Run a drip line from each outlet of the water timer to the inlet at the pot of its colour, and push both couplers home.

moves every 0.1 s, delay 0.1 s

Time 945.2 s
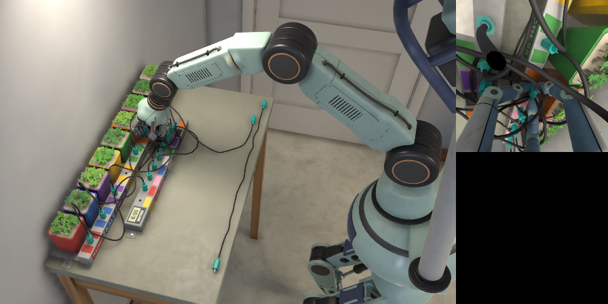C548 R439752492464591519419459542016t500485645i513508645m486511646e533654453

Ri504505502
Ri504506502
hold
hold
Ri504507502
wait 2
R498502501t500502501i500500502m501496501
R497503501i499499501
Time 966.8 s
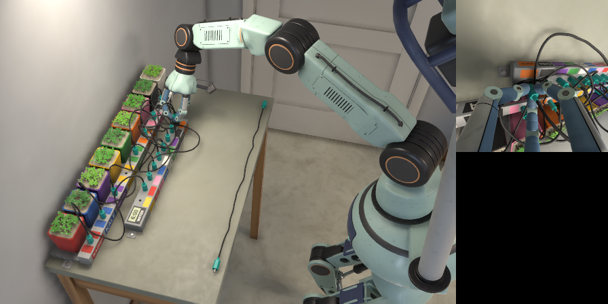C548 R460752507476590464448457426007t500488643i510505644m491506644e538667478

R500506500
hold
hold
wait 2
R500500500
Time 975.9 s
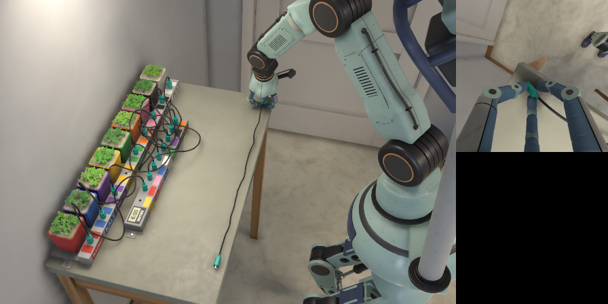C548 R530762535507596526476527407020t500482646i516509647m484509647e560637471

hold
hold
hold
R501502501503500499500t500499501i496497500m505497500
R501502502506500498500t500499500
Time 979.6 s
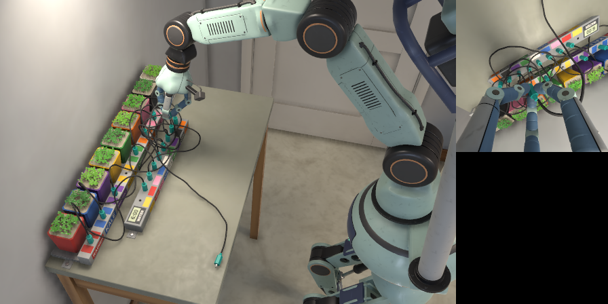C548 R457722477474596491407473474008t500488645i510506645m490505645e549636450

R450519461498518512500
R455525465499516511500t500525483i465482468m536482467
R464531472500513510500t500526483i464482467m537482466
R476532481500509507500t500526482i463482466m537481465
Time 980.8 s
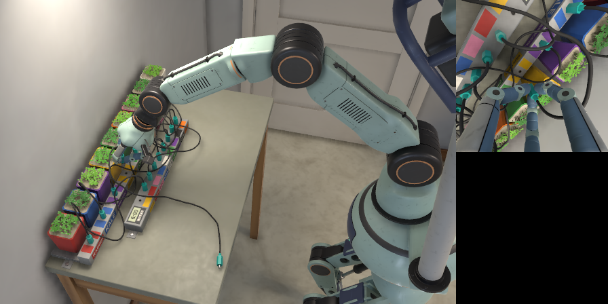C548 R429741456452588501413452507007t500489644i510507645m491506645e536647441

R500512497501509497500
R500515496501510496500
R500516496501510496500i460479459m541479457
R500516498500507497500
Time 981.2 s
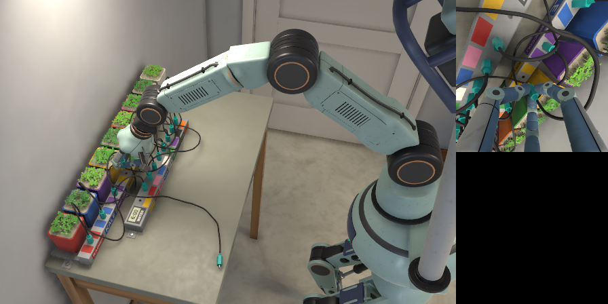C548 R429747455457590509412456518007t500489644i510507645m491506645e533650439

R501516500
R500509503t500530477i462477460m539477459
R500504505
hold
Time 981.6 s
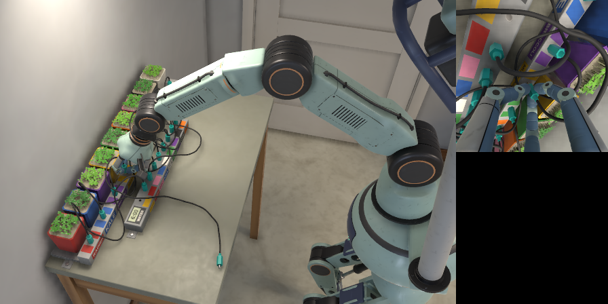C548 R429751456458590509412457520007t500489644i510506645m491505645e531653439

R500502501
R500505500
R500508500
R500513500
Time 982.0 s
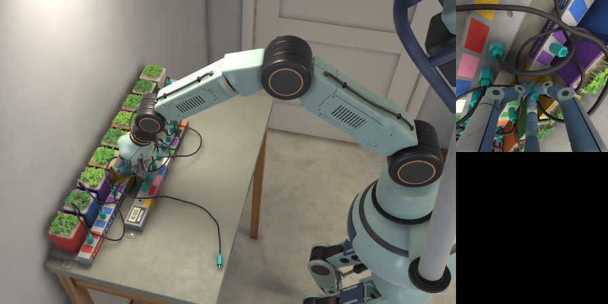C548 R429752456458590509412457520007t500489644i510506645m491506645e531653439

R500519500
R500523500
R500526500
R500523500
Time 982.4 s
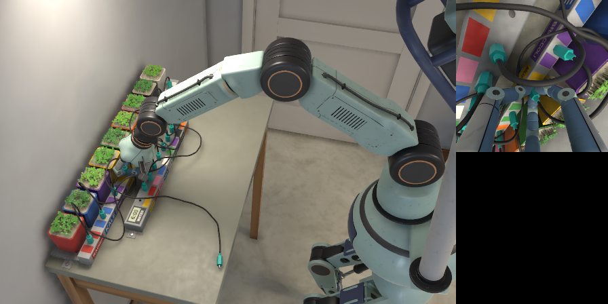C548 R429755456458590509412457520006t500491642i510508645m491507645e530655440

R500520501
R499514501
R500507501t500526480
R500503500
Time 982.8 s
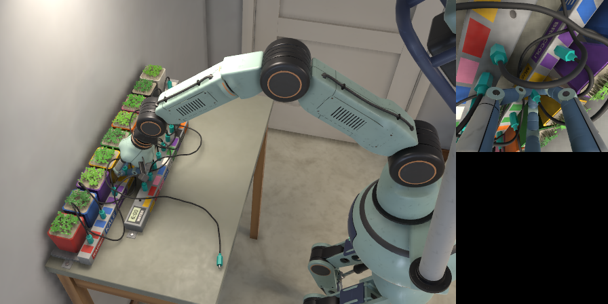C548 R429754456458590509412457520006t500491642i510508645m491507645e530654440

R500501500
R500501500
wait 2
Rt500525483i464478465m536478464
Rt500513493i478486483m522486483
R500500500t500497502i498498498m501498498
R500499500t500492503i506502501m493503501
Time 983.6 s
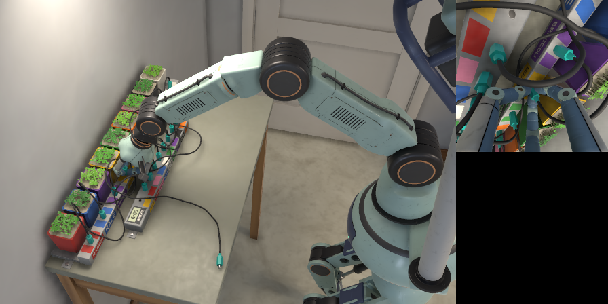C548 R429754456458590509412457520007t500490643i511507645m490507646e530654439

R500498501t500491504i506502501m493503501
R501496500t500490504i505502501m493503501
R502491500t500491504i502501501m497501501
R502484499t500492502m500499500
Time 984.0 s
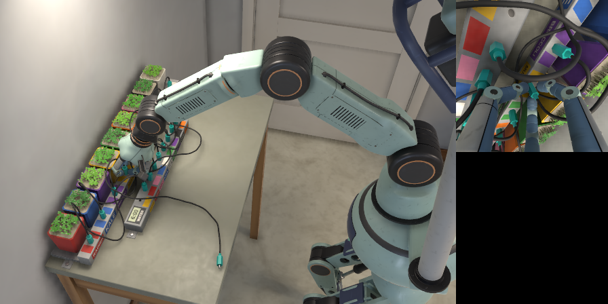C548 R429753456458590509412457520022t500483646i517509646m483510647e531653439

R502478499t500496501i499500500m501499500
R503474498
R507465494500504498500t500502500
R514459487499508495500t500504499
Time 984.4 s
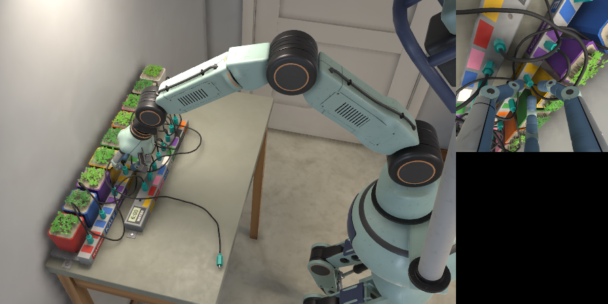C548 R431743455458590510412457521025t500477648i516509647m484509647e535647438

R526457476497514492500t500504499
R536462467496520489500
R542471463495523488500
R543481461494525488500
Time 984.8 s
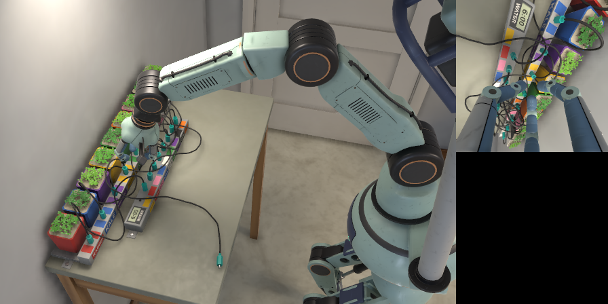C548 R443725444472595513415469543022t500481647i516509647m484509647e544637432

R544489461492525488500
R544494461491525489500
R544500462490525490500
R544504462489525490500
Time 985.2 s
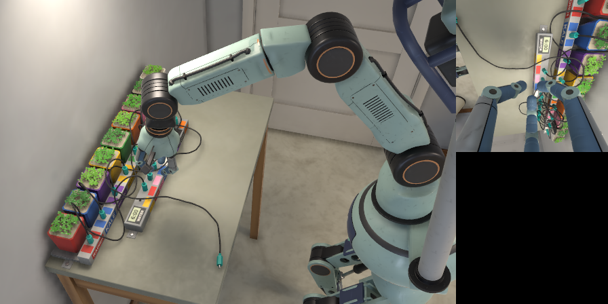C548 R463721427492599508434488574022t500481647i516509647m484509647e551631427

R542509463488524491500
R543515463487524493500
R543523464486525494500
R542530465486525495500
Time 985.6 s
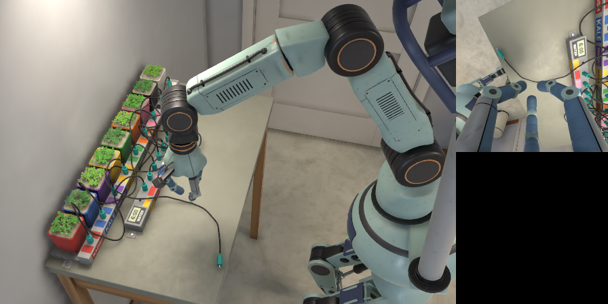C548 R481726411503600492464509593022t500481647i516509647m484509647e559626426

R536540470487523496500
R528546477488520498500
R518545486491516499500
R509536494494511500500
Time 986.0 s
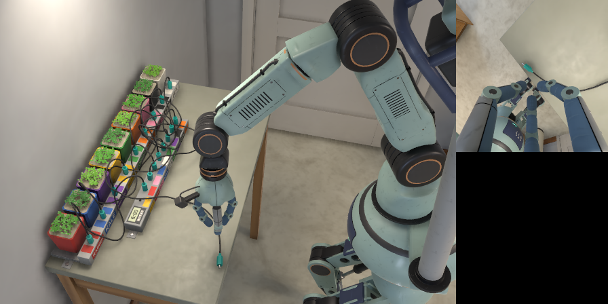C548 R494740399502597475492525596022t500481647i516509647m484509647e560625426

R504526498497505500500
R502517499
R501509499499500500500
hold
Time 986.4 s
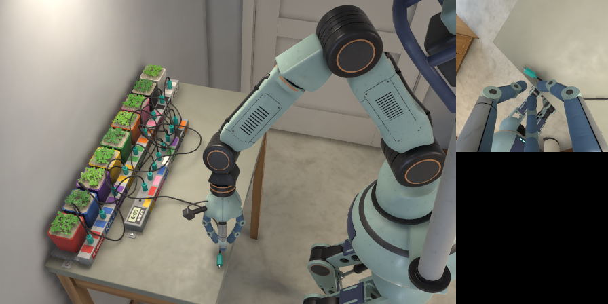C548 R497753397500595470502530595022t500481647i516509647m484509647e554628426

hold
hold
hold
R497506495501501500500
R495513490502501500500
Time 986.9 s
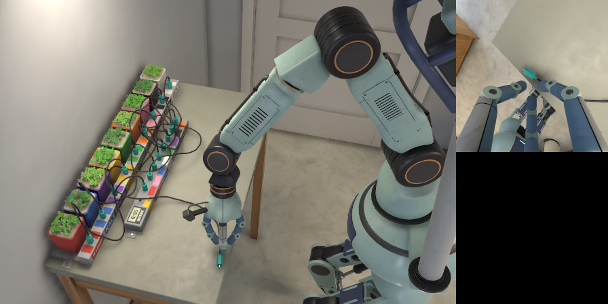C548 R497753397499595469502531595022t500481647i516509647m484509647e554629426

R495516489
R496514492501500500500
R498512496501500500500
R499510498
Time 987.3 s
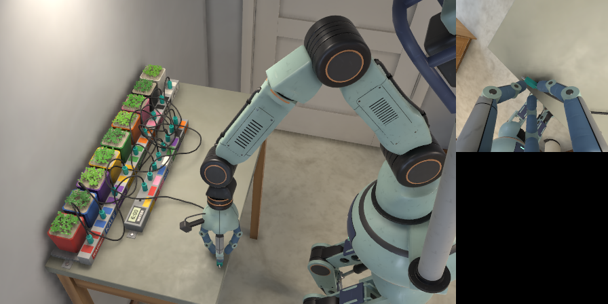C548 R495760393500596471503529596022t500481647i516509647m484509647e549633423

R500507498
R500503497
R500503496501500500500
R499503495503500500500t500499500
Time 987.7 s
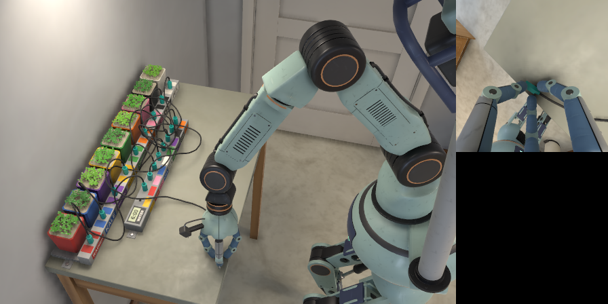C548 R495762392499596471503529596021t500482646i516509647m484509647e548633422

R500502496
hold
R500502500t500499501
R500502500501500500500
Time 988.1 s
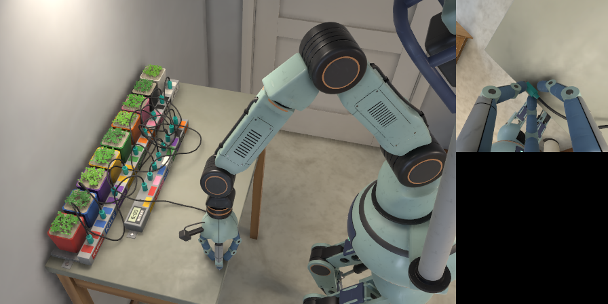C548 R495762391499596474502526596021t500482646i516509647m484509647e548633421

hold
hold
hold
R500502499497500500500i495497500m505498500
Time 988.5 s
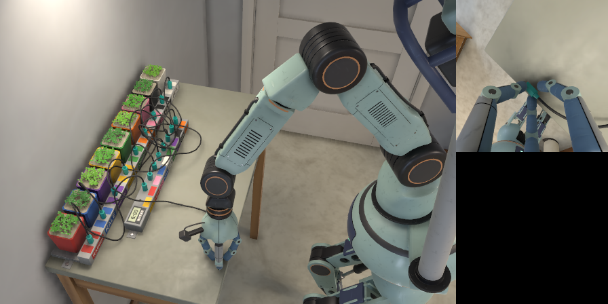C548 R495762391499597474502526597021t500482646i516509647m484509647e548633421

R500502499493500500500
R500501499493501500500i495497500m505498500
R500500498494500500500t500506498i493496496m507496496
R500500499496500500500t500507497i493496495m507496495
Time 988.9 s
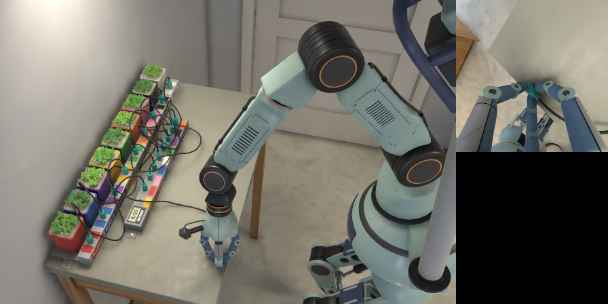C548 R494762390499594467503533594016t500481647i512507647m487507647e547634423

R500499500t500508497i491495495m509495495
R501493504t500508497i491495496m509495496
R501487507t500508496i490495495m510495495
R500484509t500508496i488494494m511494494
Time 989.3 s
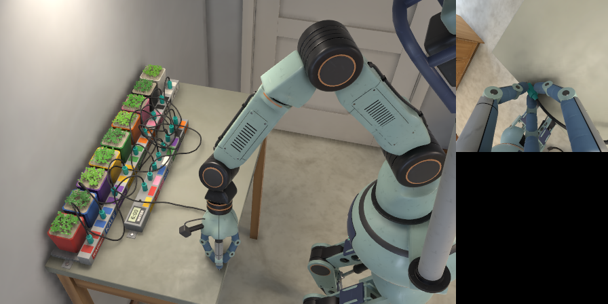C548 R495760391499593464503536593011t500485646i511506646m489506646e549632424

R500484509t500509496i487494493m512494493
R500490506i486493492m514493492
Rt500510496m515493492
Rt500510495i485492491m516492491
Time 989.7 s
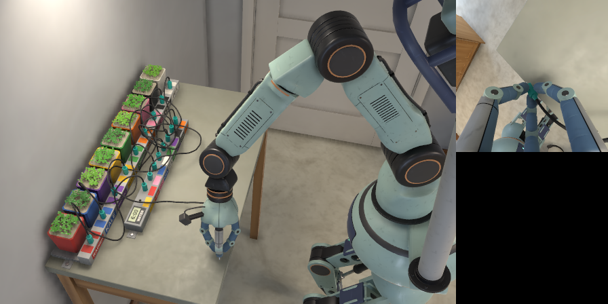C548 R495755394499593464503536593010t500486645i510506646m489506646e552630426

Rt500511494i483491490m516492490
R500499500t500512494i482491489m517491490
R497491502502500500500t500512493i481491488m518491488
R493480504504499500500t500513493i481490487m519490488
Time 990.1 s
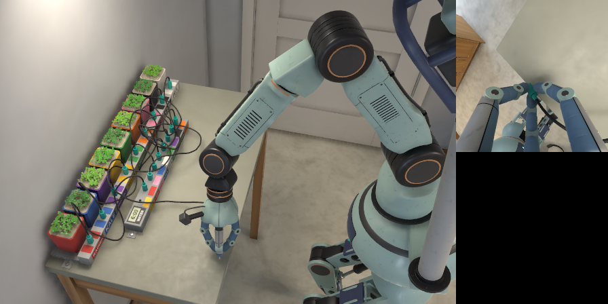C548 R495754394499593464503536593009t500486645i510506646m489506646e552630426

R488468507508499500500t500514493i480490487m520490487
R482459511512499499500t500514492i479489486m521490486
R475455516515498500500t500515492i478489485m522489485
R469456520517498500500t500516491i477488484m523489484
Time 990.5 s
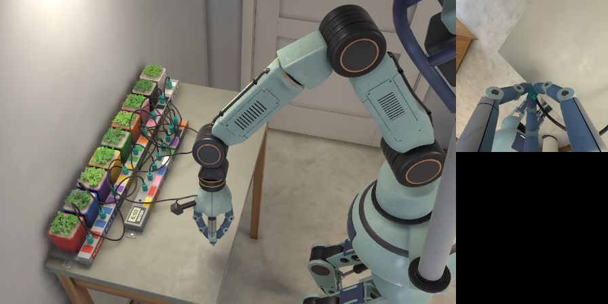C548 R490742397500597474502526597009t500487645i510506646m489506645e557627425

R463461524519498500500i476488483m524488484
R458469527521498500500t500517490i475487482m525488483
R454477530521497500500t500518490i474487481m526487482
R452486531521497500500
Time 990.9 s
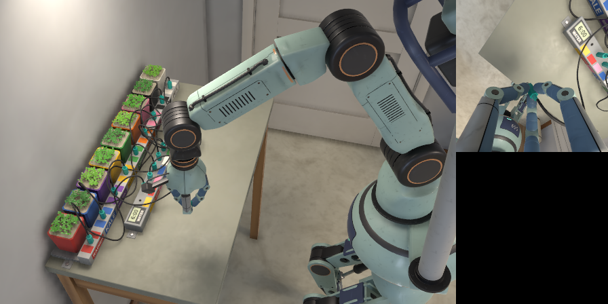C548 R472724410500600505498495600008t500487645i510505645m490506645e550632422

R452498532520497501500t500519488i473486479m527487480
R452508532520497502500t500520488i472486478m528486479
R456521530519498501500t500520487i471485477m529486478
R461532526517498501500t500521487i470485476m529485477
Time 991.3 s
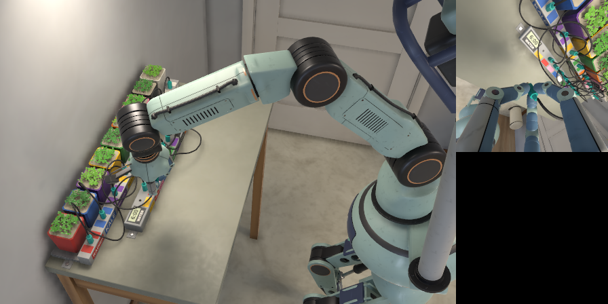C548 R452723425499594534495466594008t500487645i510506645m490506645e534648419

R473538517513498501500i469484475m530485476
R484538510510498501500t500522486i469484474m531484474
R493531504i468483473
R497522501t500523485i467483472m532483473
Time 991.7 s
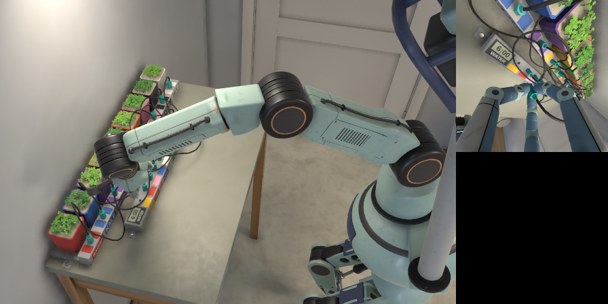C548 R441738432497587550494450586008t500488645i510506645m490506645e526661416

R500511501t500524484i467483470m533483471
Ri466483469m534483470
R500501500500499501500t500525483i465482468m535482469
hold
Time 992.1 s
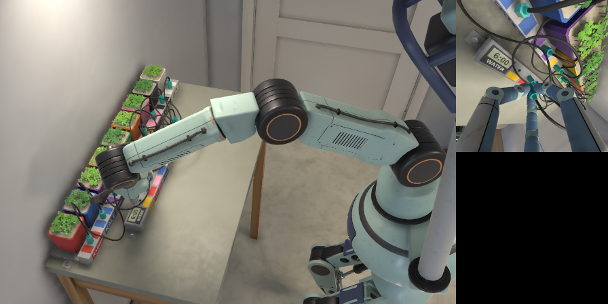C548 R441742433497587550494450586007t500488644i509506645m490506645e525662416

R500500499500500500500t500526482i464481467m536482467
Ri464481466m537481466
Rt500527481i463481465m537481465
Rt500528480i462480463m538481463
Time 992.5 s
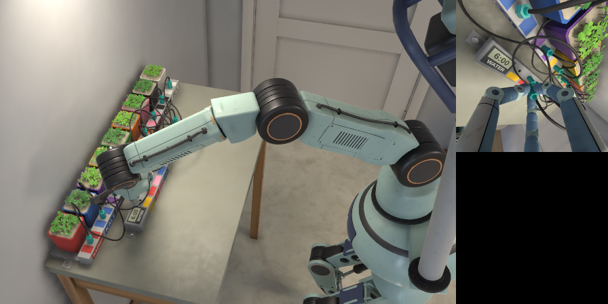C548 R441742432496586550493450586007t500488644i509506645m490506645e525662416

R500501500
R499506499498503500500t500529479i461480461m539480461
R498512498496507499500i461479460m539480460
R498515497495509499500
R498517496494509500500
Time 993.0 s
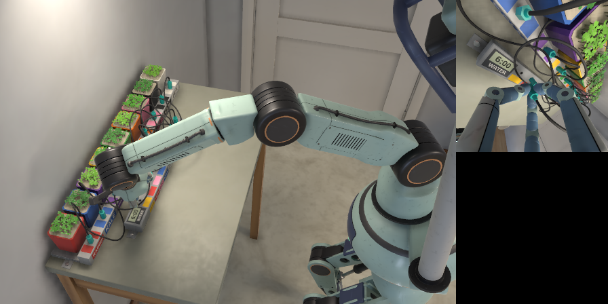C548 R441745432500588547499453588007t500489644i509506645m490506645e523667417

R498516497496506500500
R499514499
R503509498
R506502497
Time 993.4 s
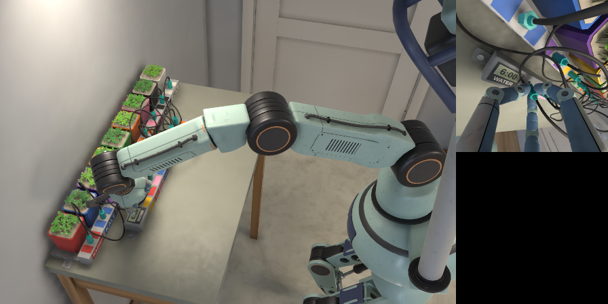C548 R441752430504590543505457590007t500489644i509506645m490506645e521671417

R506499496
R505500497
R502500501i460480459
R498499506
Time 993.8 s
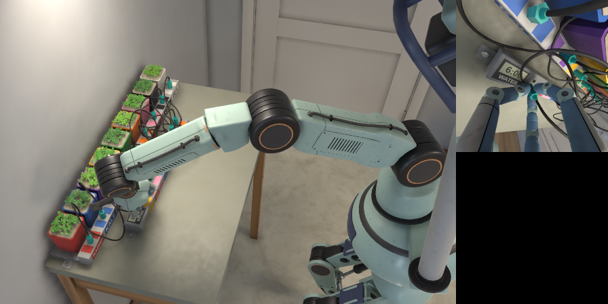C548 R443752429503590543505457590007t500489644i509506645m490506645e522668417

R496499508
R496500508
R497502505
R499504502m540480459
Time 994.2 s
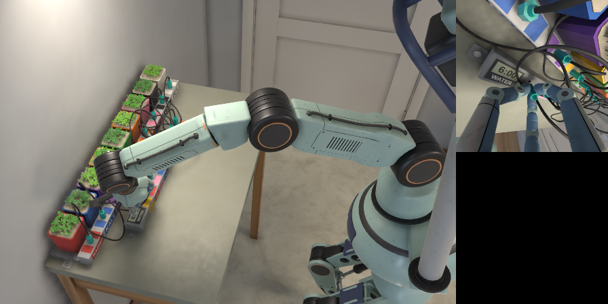C548 R441752432503590543505457590007t500489644i509506645m490506645e521670418

R500508500
R500512500
R500514500
R501517500
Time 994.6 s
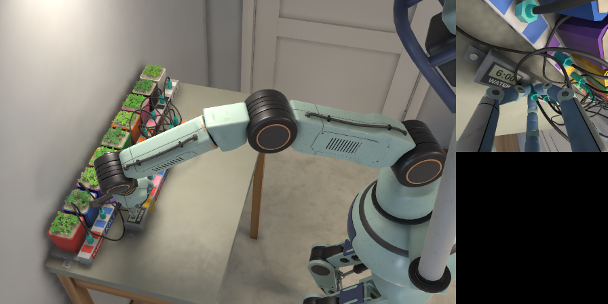C548 R441754432503590543505457590007t500490643i509508645m491507645e521671418

R501521500t500527479i462476460m538476460
R501520501
R501519501
Rt500524483
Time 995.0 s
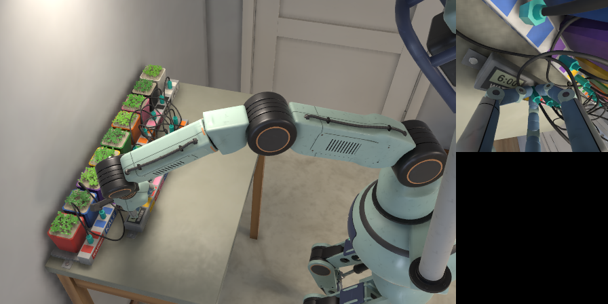C548 R441756432502590543506457590006t500493640i509510645m491509645e520672417

R501510502
R501504501
R500501501499501499500
R500500501
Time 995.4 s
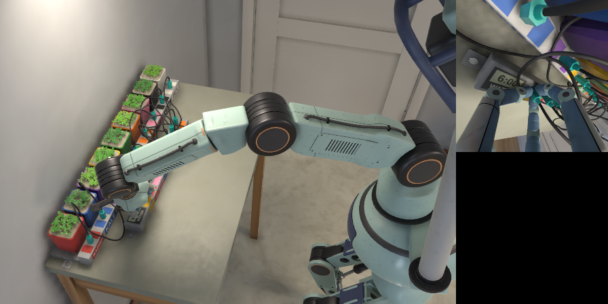C548 R441756432503590543505457590006t500493641i509509645m491509645e521672417

R501500500
R501500500
hold
hold
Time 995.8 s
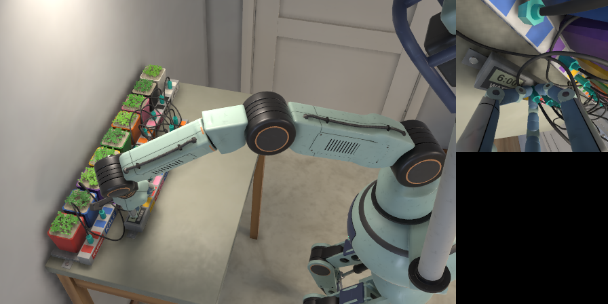C548 R441756432503591542506458590006t500492641i509509646m491508645e521672418

Rt500522485i465477465m535477465
Rt500507496i481486484m519486484
Rt500489503i504499498m496499498
R500498500t500483505i513505501m487505501
R500497499t500481505i514506501m486506501
R500496499t500481506m488506502
R500492498t500483505i504502501m496502501
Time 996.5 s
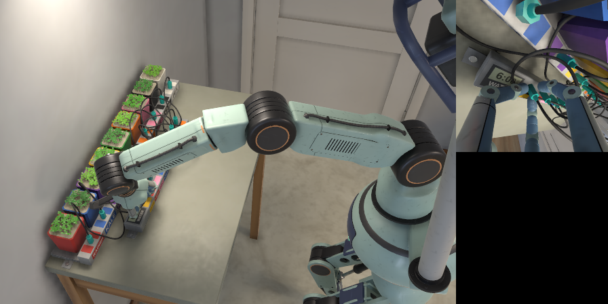C548 R441754432504590542506457590029t500481643i521512646m479512646e521671418

R500485497t500485505
R500473498t500489503i499499500
R500462499t500502500
R500453500t500508498
